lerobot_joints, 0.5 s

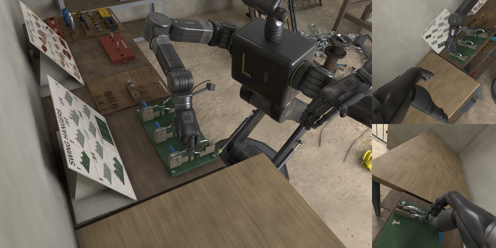R joints 118 20 -103 92 101 -47 9, 519 61 79, 0 -1 -100, 45 89 -1, 4, tips 14 37 124, 24 57 126, 6 56 125, -9 41 58, -21 40 52. L joints 127 80 -54 108 114 -109 12, 326 367 311, 0 0 -100, -87 49 0, 96, tips 15 12 123, 21 -106 124, 4 -106 125, -13 -107 122, -28 -104 102. Torso joints 171. Base. Camera 999 546 861, -48 -52 -71, -75 67 2
{"right_j1.pos": 118.3, "right_j2.pos": 19.7, "right_j3.pos": -102.7, "right_j4.pos": 92.3, "right_j5.pos": 101.4, "right_j6.pos": -46.8, "right_j7.pos": 8.5, "right_grip.pos": 4, "right_thumb_x.pos": 14.4, "right_thumb_y.pos": 37.5, "right_thumb_z.pos": 123.6, "right_index_x.pos": 23.7, "right_index_y.pos": 56.6, "right_index_z.pos": 125.6, "right_middle_x.pos": 5.5, "right_middle_y.pos": 56.4, "right_middle_z.pos": 124.8, "right_ring_x.pos": -9.5, "right_ring_y.pos": 40.6, "right_ring_z.pos": 57.9, "right_little_x.pos": -21.2, "right_little_y.pos": 40.0, "right_little_z.pos": 52.3, "left_j1.pos": 126.8, "left_j2.pos": 80.3, "left_j3.pos": -53.9, "left_j4.pos": 108.3, "left_j5.pos": 114.4, "left_j6.pos": -108.9, "left_j7.pos": 11.9, "left_grip.pos": 100, "left_thumb_x.pos": 15.1, "left_thumb_y.pos": 12.0, "left_thumb_z.pos": 123.1, "left_index_x.pos": 21.1, "left_index_y.pos": -105.7, "left_index_z.pos": 124.2, "left_middle_x.pos": 4.0, "left_middle_y.pos": -106.2, "left_middle_z.pos": 125.3, "left_ring_x.pos": -12.5, "left_ring_y.pos": -106.9, "left_ring_z.pos": 121.5, "left_little_x.pos": -28.1, "left_little_y.pos": -104.4, "left_little_z.pos": 102.2, "t1.pos": 171.2, "forward.pos": 0.0, "left.pos": 0.0, "turn_left.pos": 0.0}

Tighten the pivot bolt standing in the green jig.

{"right_j1.pos": 130.6, "right_j2.pos": 9.6, "right_j3.pos": -113.0, "right_j4.pos": 99.6, "right_j5.pos": 79.4, "right_j6.pos": -58.6, "right_j7.pos": 81.4, "right_grip.pos": 0, "right_thumb_x.pos": 16.6, "right_thumb_y.pos": 49.5, "right_thumb_z.pos": 119.5, "right_index_x.pos": 22.1, "right_index_y.pos": 49.5, "right_index_z.pos": 123.1, "right_middle_x.pos": 5.5, "right_middle_y.pos": 51.1, "right_middle_z.pos": 122.6, "right_ring_x.pos": -10.5, "right_ring_y.pos": 41.6, "right_ring_z.pos": 56.9, "right_little_x.pos": -21.5, "right_little_y.pos": 41.9, "right_little_z.pos": 50.6, "left_j1.pos": 126.8, "left_j2.pos": 80.2, "left_j3.pos": -53.9, "left_j4.pos": 108.2, "left_j5.pos": 114.4, "left_j6.pos": -108.9, "left_j7.pos": 11.9, "left_grip.pos": 100, "left_thumb_x.pos": 15.1, "left_thumb_y.pos": 12.0, "left_thumb_z.pos": 123.1, "left_index_x.pos": 21.1, "left_index_y.pos": -105.7, "left_index_z.pos": 124.2, "left_middle_x.pos": 4.0, "left_middle_y.pos": -106.2, "left_middle_z.pos": 125.3, "left_ring_x.pos": -12.5, "left_ring_y.pos": -106.9, "left_ring_z.pos": 121.5, "left_little_x.pos": -28.1, "left_little_y.pos": -104.4, "left_little_z.pos": 102.2, "t1.pos": 170.7, "forward.pos": 0.0, "left.pos": -0.1, "turn_left.pos": 0.0}
